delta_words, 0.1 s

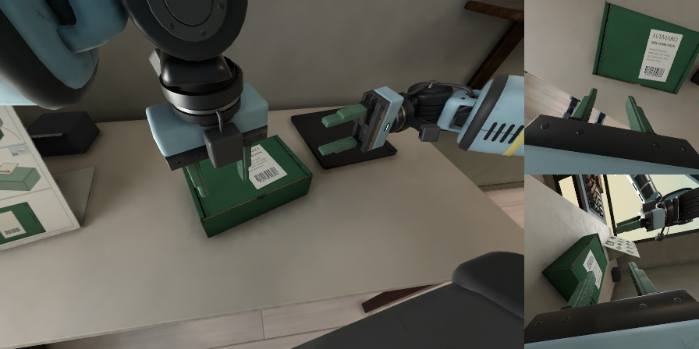R 125 236 310, -95 14 -30, -13 -99 -5, 60. L -56 222 191, -3 100 7, 88 -1 47, 52. Base. Head -17 48. Camera 394, 0 74 67, 100 0 0

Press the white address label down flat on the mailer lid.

R right 0 L right 9 down 8 away 15 tipaway 1 ccw 1 close 24 B500500500 E500499
